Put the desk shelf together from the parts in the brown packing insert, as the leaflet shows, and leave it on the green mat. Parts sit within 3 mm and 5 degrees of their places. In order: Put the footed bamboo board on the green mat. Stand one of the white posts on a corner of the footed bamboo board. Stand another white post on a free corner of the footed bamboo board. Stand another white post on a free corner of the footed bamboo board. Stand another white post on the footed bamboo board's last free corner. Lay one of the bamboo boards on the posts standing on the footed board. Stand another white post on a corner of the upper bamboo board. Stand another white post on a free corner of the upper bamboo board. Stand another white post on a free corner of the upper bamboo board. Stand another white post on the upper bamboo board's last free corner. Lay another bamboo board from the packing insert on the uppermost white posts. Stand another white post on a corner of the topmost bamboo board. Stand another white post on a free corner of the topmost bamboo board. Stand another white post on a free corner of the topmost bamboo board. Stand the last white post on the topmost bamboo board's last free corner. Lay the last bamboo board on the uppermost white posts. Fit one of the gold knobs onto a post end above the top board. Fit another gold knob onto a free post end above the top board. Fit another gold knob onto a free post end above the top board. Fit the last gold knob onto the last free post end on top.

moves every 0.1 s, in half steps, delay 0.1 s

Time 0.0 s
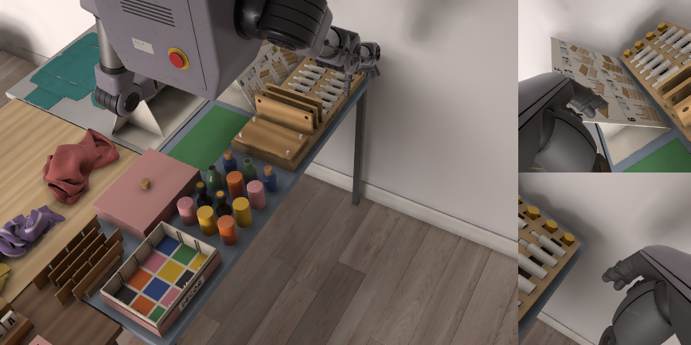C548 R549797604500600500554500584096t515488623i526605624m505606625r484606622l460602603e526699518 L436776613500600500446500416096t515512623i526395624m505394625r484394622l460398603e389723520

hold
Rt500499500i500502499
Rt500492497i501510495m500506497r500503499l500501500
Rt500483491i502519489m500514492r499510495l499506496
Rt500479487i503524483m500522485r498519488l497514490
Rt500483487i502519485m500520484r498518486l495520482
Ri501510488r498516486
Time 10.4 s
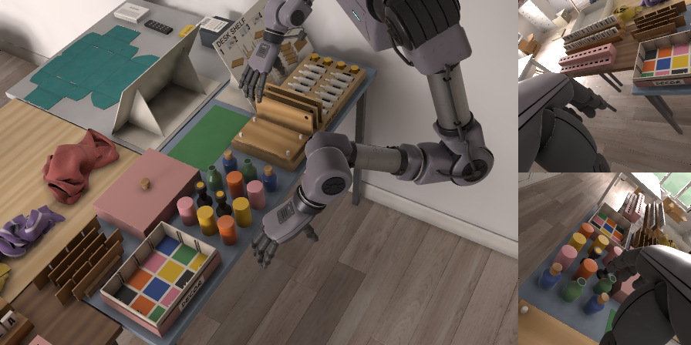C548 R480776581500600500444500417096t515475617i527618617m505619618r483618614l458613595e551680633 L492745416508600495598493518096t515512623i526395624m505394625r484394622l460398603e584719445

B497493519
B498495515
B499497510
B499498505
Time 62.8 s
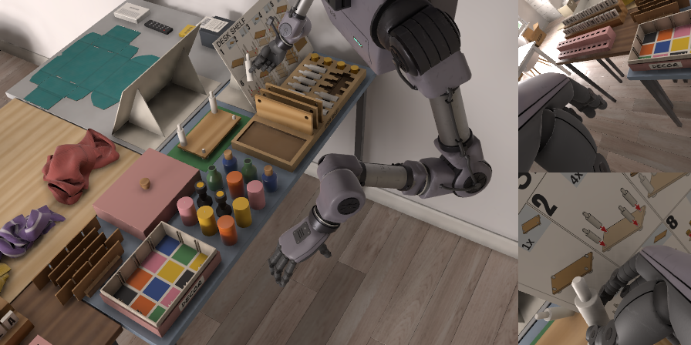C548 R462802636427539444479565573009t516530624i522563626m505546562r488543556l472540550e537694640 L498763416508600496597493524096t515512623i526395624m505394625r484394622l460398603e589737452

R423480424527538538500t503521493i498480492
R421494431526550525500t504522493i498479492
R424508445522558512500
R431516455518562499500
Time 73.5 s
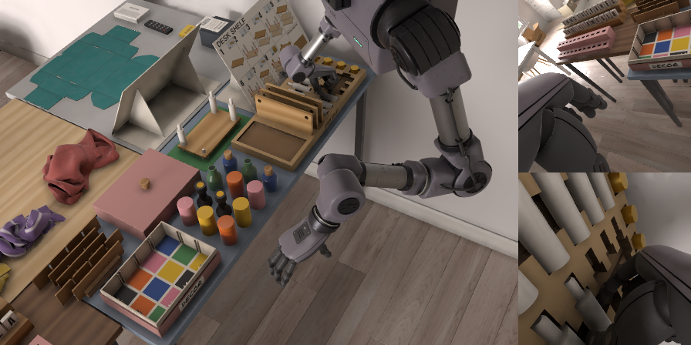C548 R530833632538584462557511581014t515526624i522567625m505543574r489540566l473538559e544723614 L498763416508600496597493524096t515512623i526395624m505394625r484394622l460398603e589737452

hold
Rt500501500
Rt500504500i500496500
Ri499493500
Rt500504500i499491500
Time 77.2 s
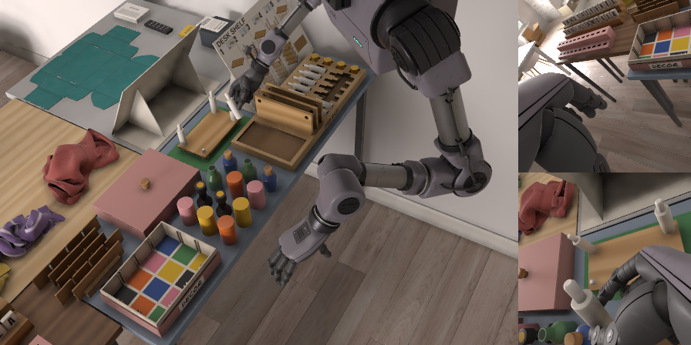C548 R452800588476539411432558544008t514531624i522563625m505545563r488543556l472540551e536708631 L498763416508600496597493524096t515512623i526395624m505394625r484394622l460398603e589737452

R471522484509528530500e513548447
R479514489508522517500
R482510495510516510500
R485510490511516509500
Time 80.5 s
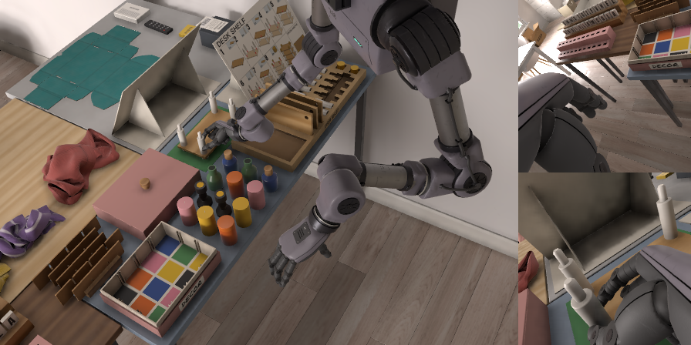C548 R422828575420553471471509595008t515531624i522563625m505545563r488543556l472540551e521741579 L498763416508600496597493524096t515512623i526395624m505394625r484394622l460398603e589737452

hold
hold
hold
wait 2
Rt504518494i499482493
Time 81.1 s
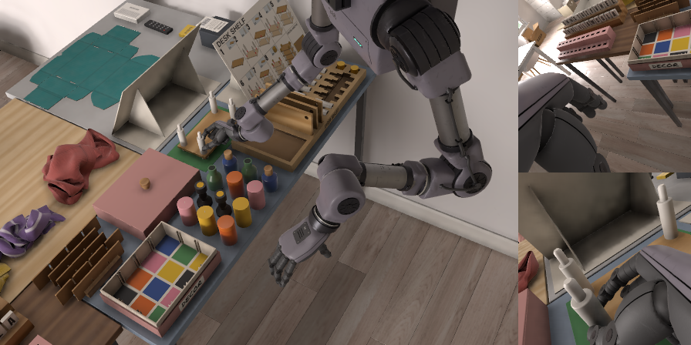C548 R422828575420553471472509595009t515530624i522564625m505545563r488543556l472540551e521741579 L498763416508600496597493524096t515512623i526395624m505394625r484394622l460398603e589737452

Rt502508498i499492498
Rt500499500i500501500
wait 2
R500500500t500499500i500501500
Ri500502500
Rt500493500i500506500m500500502r500499501l500499501
Rm500499506r500499505l500499504
Ri500503500m500498507r500497506l501498505
Rm500499507r500498507l500498505
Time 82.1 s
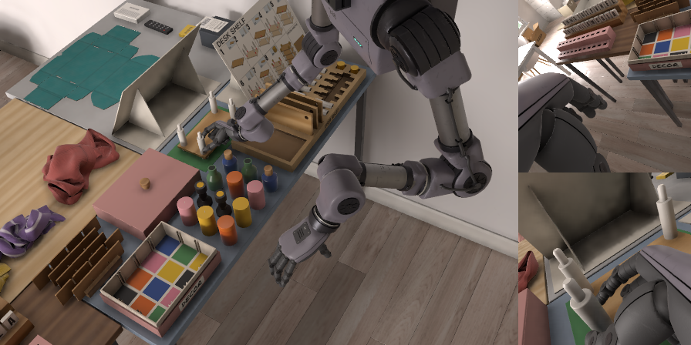C548 R422828575420553471472509595019t515523624i523570625m505544566r488542558l472539552e521741579 L498763416508600496597493524096t515512623i526395624m505394625r484394622l460398603e589737452

R510494502m500500505r500499505l500499504
R522486506l500500503
R532478514l500500502
R535474519499498501500m500500501r500500501
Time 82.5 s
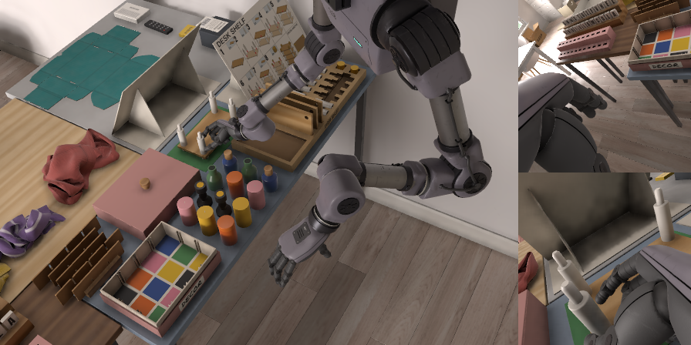C548 R425826576420553472472509596020t515522624i523571625m505543573r489540565l473538558e524741581 L498763416508600496597493524096t515512623i526395624m505394625r484394622l460398603e589737452

R537470528491490505500
R540464534483482511500
R533470529481480509500
R521482516484482507500
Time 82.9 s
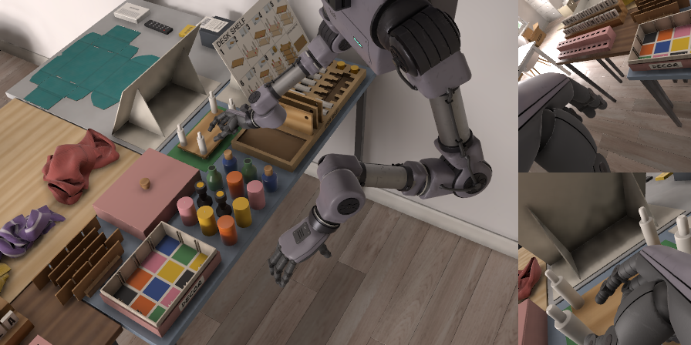C548 R433819581420548463465513593020t515522624i523571625m505543574r489540566l473538559e535737592 L498763416508600496597493523096t515512623i526395624m505394625r484394622l460398603e589737452

R510490505490488504500
R504496502
hold
hold
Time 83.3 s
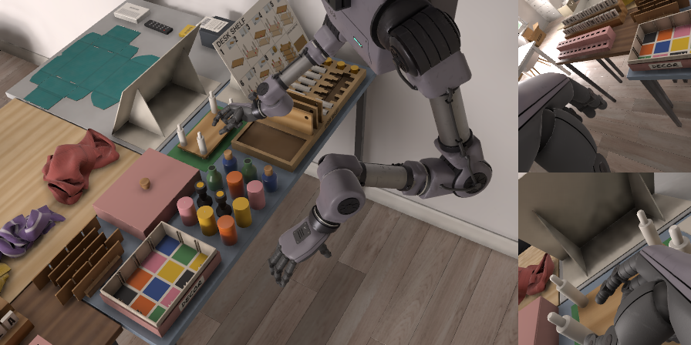C548 R436816583423542452456519588020t515522624i523571625m505543574r489540566l473538559e539734597 L498763416508600496597493524096t515512623i526395624m505394625r484394622l460398603e589737452

Ri500501500
Rt500495501i501507502m500500507
Rt500484502i501516503m500506526
Rt500473500i503527500m500530544
Rt500473497i502525497m500552540
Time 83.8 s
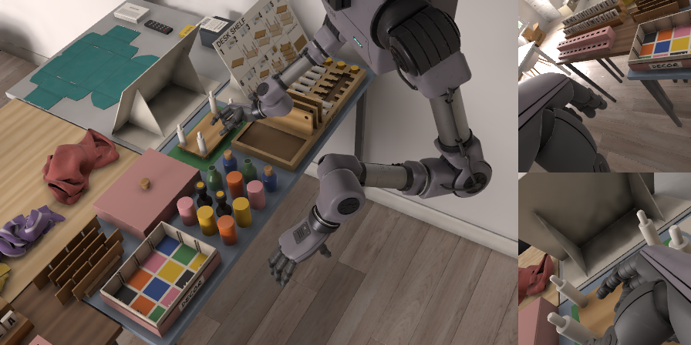C548 R436817583423542452456519588038t515511626i524583628m505545593r489540566l473538559e539734597 L498763416508600496597493524096t515512623i526395624m505394625r484394622l460398603e589737452

Rt500482497i502517497m500548523
Ri501508498m500535506
Rm500517500
hold
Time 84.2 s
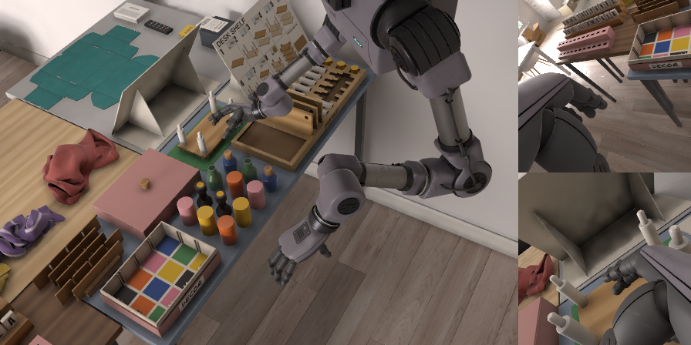C548 R436817583423542452456519588096t515488623i526606624m505602626r489540566l473538559e539734597 L498763416508600496597493524096t515512623i526395624m505394625r484394622l460398603e589737452

hold
R506496503492492500500t500507502i500498501m500497500
R513490505483484499500t500510501i499494501m500493500
R519482512476476495500t500513501i499491501m500491500
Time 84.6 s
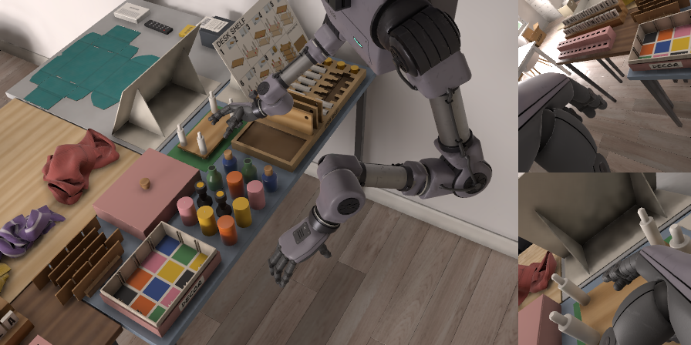C548 R437816582425540447453523585096t515492624i526604625m505604625r489540566l473538559e539734598 L498763416508600496597493524096t515512623i526395624m505394625r484394622l460398603e589737452

R524478513468470489500t500511500i499491500m500490500
R525476515465466481500t500510500i499493499m500490500
R527474511468468472500t500510500i499493499m500489500e499458564
R522472509474476469500t500511500i499492500m500489500e506464547
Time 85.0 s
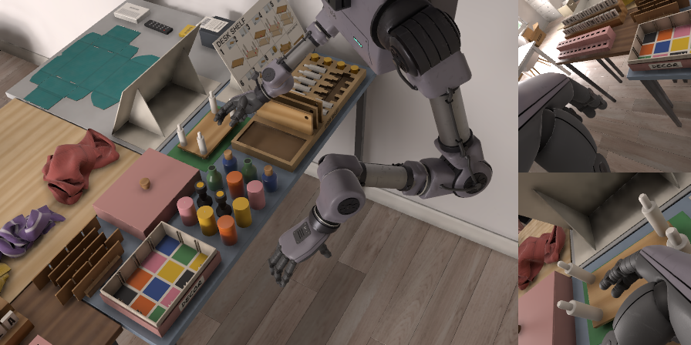C548 R443811584443532424440547565071t515506625i525592626m505591625r489540566l473538559e541727610 L498763416508600496597493524096t515512623i526395624m505394625r484394622l460398603e589737452

R518474508483484470500t500511500i499491500m500489500
R515476508488486467500t500510500i499490500m500489500
R517470512493488460500t500509500i499490500m500489500
R521466519497492453500t500509500i499489500m500489500
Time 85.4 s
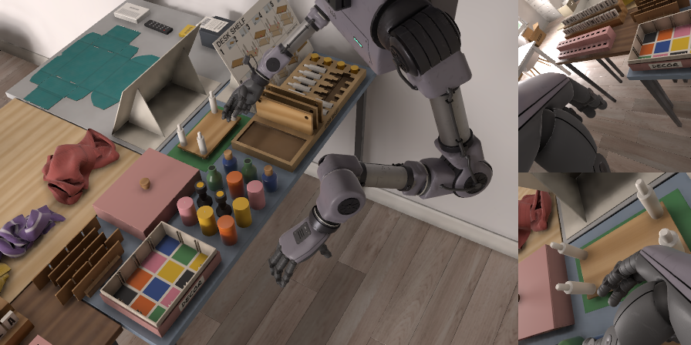C548 R448806586462533414447568550044t515519625i523580626m505577625r489540566l473538559e541719620 L498763416508600496597493524096t515512623i526395624m505394625r484394622l460398603e589737452

R530466524506500448500t500509500i499489500m500489500
R536470527514506448500t500503500i499489500m500495500
R544470530524512450500t500504500i499494500m500495500
R550470530530516453500t500501500i500499500m500499500
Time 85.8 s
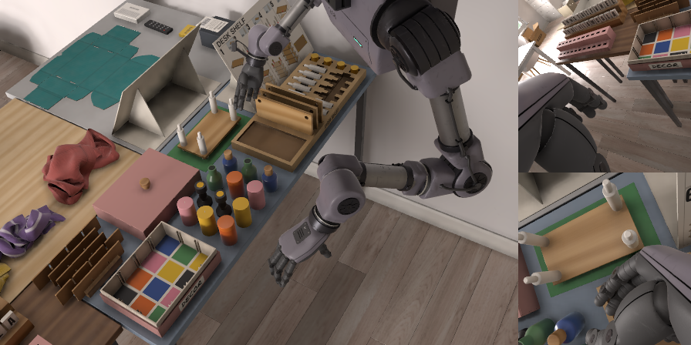C548 R456799591477551417477580556024t515527625i522566626m505566625r489540566l473538559e537706633 L498763416508600496597493524096t515512623i526395624m505394625r484394622l460398603e589737452

R561472533534522457500t501507498i500497499m500496499r500500499
R568476535539526463500t500501500i500497500m500499500r500500501
R577486538542530472500t500504499i500497499m500498499r500500499
R582492541543532476500t501510497i500494498m500495498r500500498l500500498
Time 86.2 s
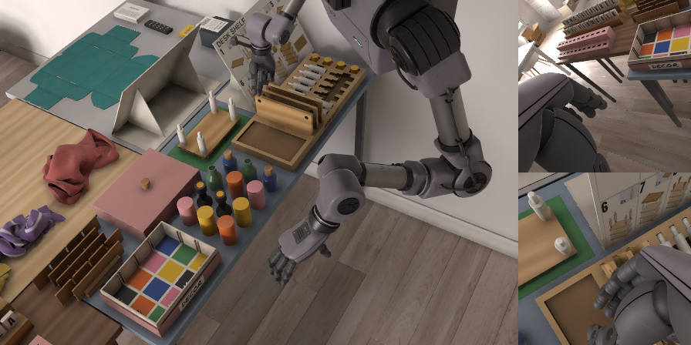C548 R470794600484578439511563577017t515531624i522563625m505563625r489540566l473538559e533693641 L498763416508600496597493524096t515512623i526395624m505394625r484394622l460398603e589737452

R589498542545534477500t500501500i500499500m500499500r500499500l500500501
R591502544545536477500t499496501i500502501m500502501r500500501l500500501
R585514538542534480500t499494502
R573528533536530483500
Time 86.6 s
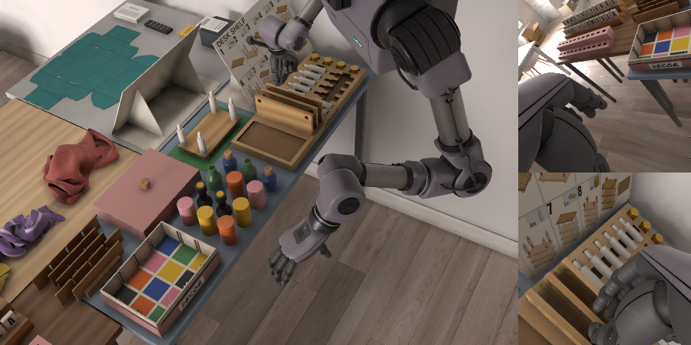C548 R489794610487595472540531586015t515533624i522562625m505562625r489540566l473538560e547699634 L498763416508600496597493524096t515512623i526395624m505394625r484394622l460398603e589737452

R552544517525520485500
R527552505512510492500
R511548498
R504536499501502499500
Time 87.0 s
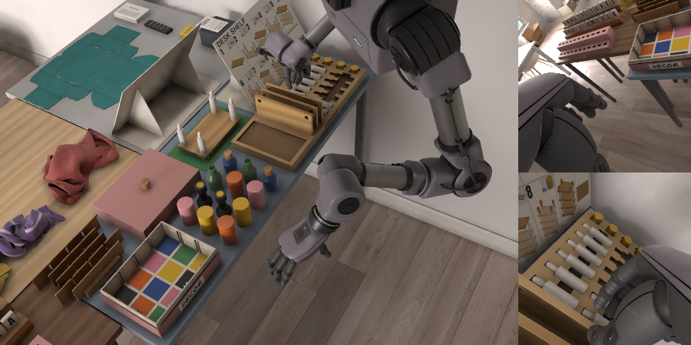C548 R499803615493599489553513584017t515531624i522563625m505563625r489540566l473538560e557712618 L498763416508600495597493524096t515512623i526395624m505394625r484394622l460398603e589737452

R500520500
hold
hold
hold
R500504500
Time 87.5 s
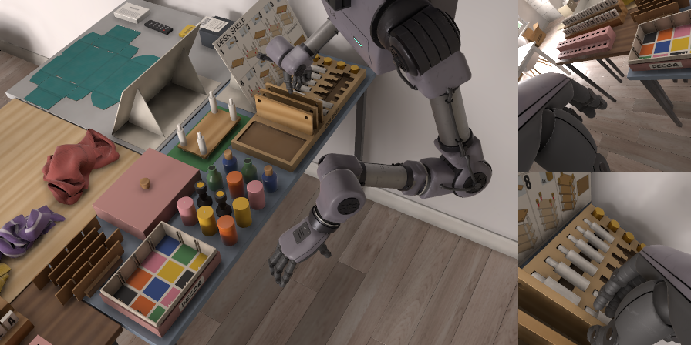C548 R499807615493599489554513583017t515531624i522563625m505563625r489540566l473538560e558716614 L498763416508600496597493524096t515512623i526395624m505394625r484394622l460398603e589737452

R500510500499498501500
R499510499
R500510500
R500510500
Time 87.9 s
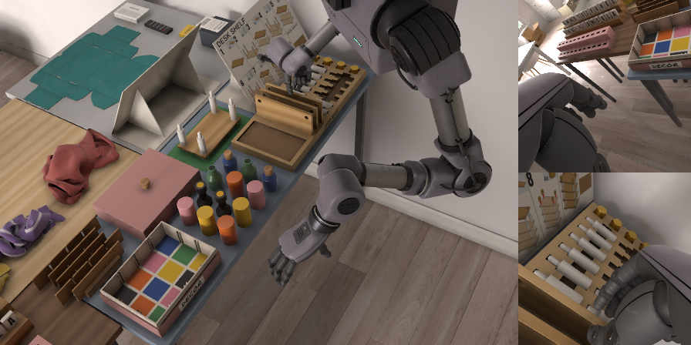C548 R499808615493599488553514584017t515531624i522563625m505563625r489540566l473538560e558716613 L498763416508600496597493524096t515512623i526395624m505394625r484394622l460398603e589737452

R500510500
R500510500
R500510500
R500510500
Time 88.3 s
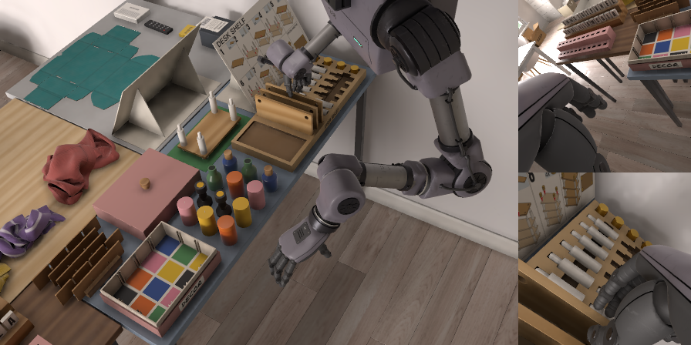C548 R499811615493599488553514584017t515531624i522563625m505563625r489540566l473538560e557718612 L498763416508600496597493524096t515512623i526395624m505394625r484394622l460398603e589737452

R500510500
R500510500
R500510500
R500510500
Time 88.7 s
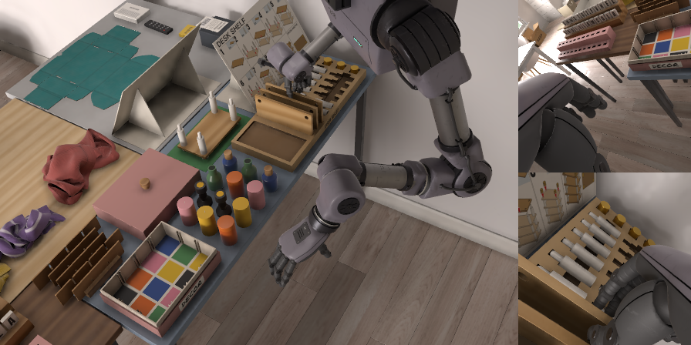C548 R499813615493599488553514584017t515531624i522563625m505563625r489540566l473538560e557719610 L498763416508600496597493524096t515512623i526395624m505394625r484394622l460398603e589737452

R500510500
R500510500
R500510500
hold
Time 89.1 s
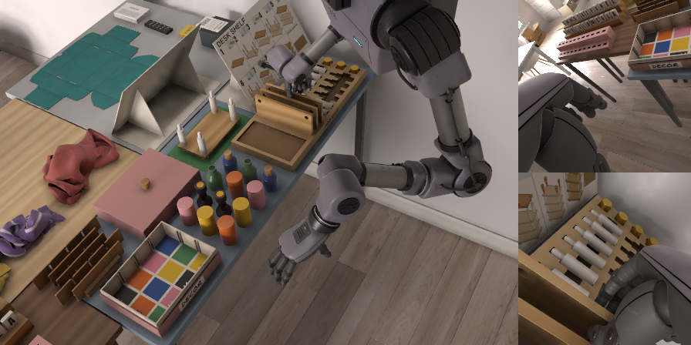C548 R499815615493599488553514584017t515531624i522563625m505563625r489540566l473538560e557720609 L498763416508600496597493524096t515512623i526395624m505394625r484394622l460398603e589737452

R500502500
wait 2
Rt500503500i500498500m500499500
Rt500506500i500495500m500496500
hold
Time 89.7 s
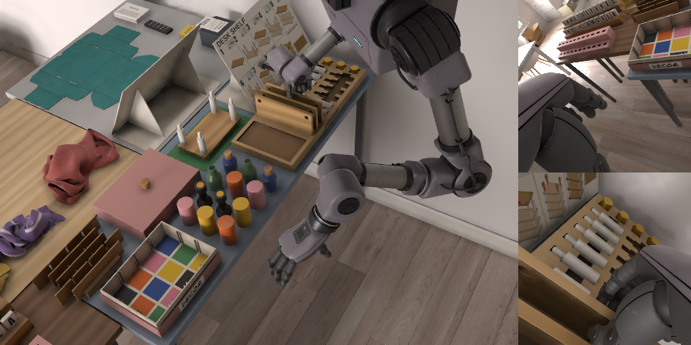C548 R499816615493599488553514584016t515532625i522563625m505563625r489540566l473538560e557721609 L498763416508600496597493524096t515512623i526395624m505394625r484394622l460398603e589737452

Rt500505500i499495500m500495500
Rt500501500i500498500m500495500
Ri500500499m500498500
Rt502514495i499493497m500496497r500500499l500500499
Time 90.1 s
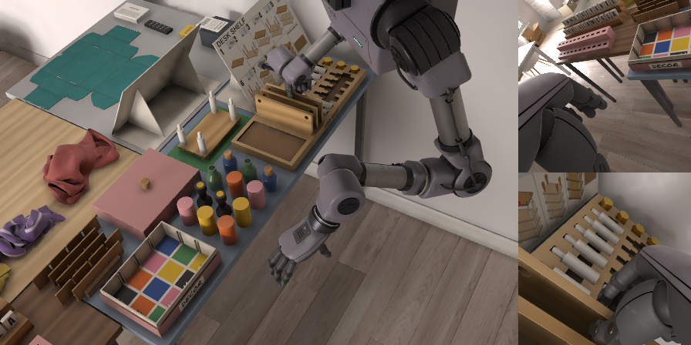C548 R499816615493599488553514584008t515535625i521558626m505558626r489540566l473538560e557721609 L498763416508600496597493524096t515512623i526395624m505394625r484394622l460398603e589737452

Rt503528488i499487495m500490494r500500497l500500497
Rt505536482i499482493m500485492
Rt505533483m500485492r500500497l500500497
R499496499r500500497l500500498
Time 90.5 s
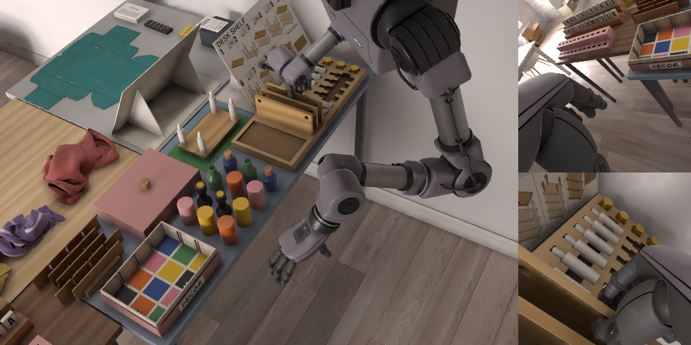C548 R499816615493599489553514584004t514538624i521557625m505558625r489540563l473538557e557721609 L498763416508600496597493524096t515512623i526395624m505394625r484394622l460398603e589737452

R499482499l500500498
R500468500r500500497l500500498
R500458500
R500450500r500501497l500501498
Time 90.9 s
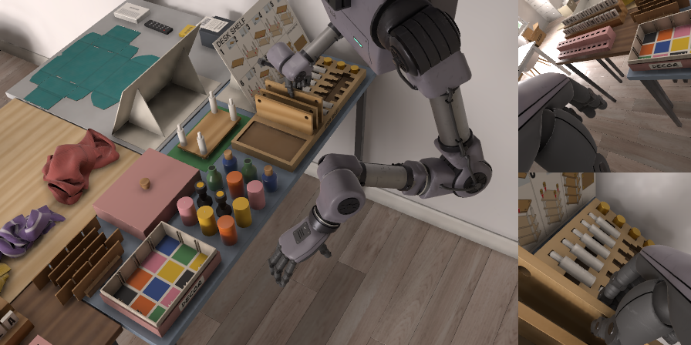C548 R499811615493599489553513584004t514539624i521558625m505558625r489540560l473538554e557719611 L498763416508600496597493524096t515512623i526395624m505394625r484394622l460398603e589737452

R497438503500498500500
R494428508504494499500
R488406511507488499500t505531484i498481491r500501499l500501498
R479396504504484499500
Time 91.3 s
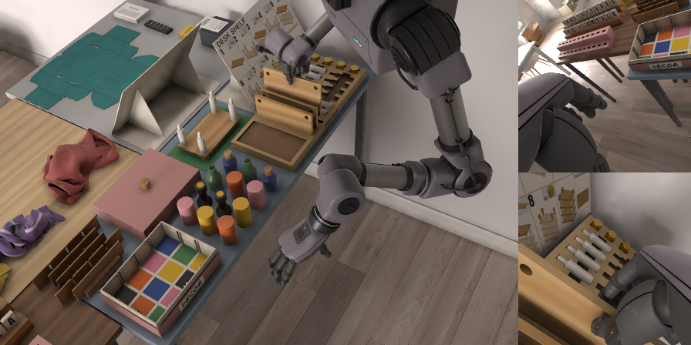C548 R498796616493599491550511586004t515539624i521558626m505558625r488541557l473539553e558711620 L498763416508600496597493524096t515512623i526395624m505394625r484394622l460398603e589737452

R455416479491480503500
R434452453476476509500r500501499l500501499
R426496438460480513500
R426532438447488517500
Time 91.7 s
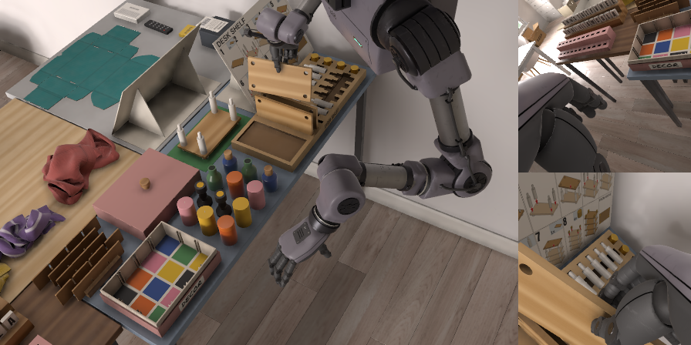C548 R487781609491597479535523591004t515539624i521558625m505558625r488542556l472540551e546696636 L498763416508600496597493524096t515512623i526395624m505394625r484394622l460398603e589737452

R427554448440502518500
R429560462440514518500
R433554475441520522500
R440546485444524525500
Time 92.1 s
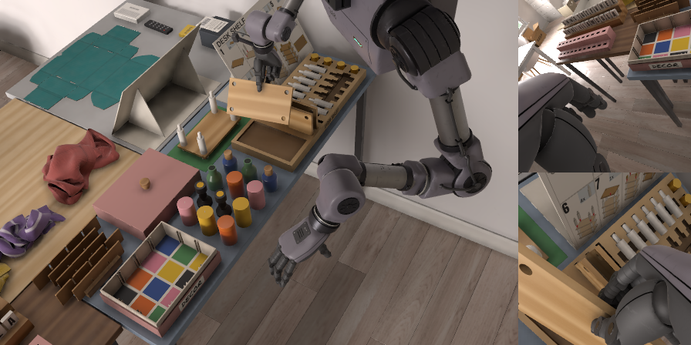C548 R473791598480582446531558575004t515539624i521558625m505558625r488543556l472540550e532692642 L498763416508600496597493524096t515512623i526395624m505394625r484394622l460398603e589737452

R449534493447528528500
R453528494451530532500
R458522496455532537500
R463516496462536538500
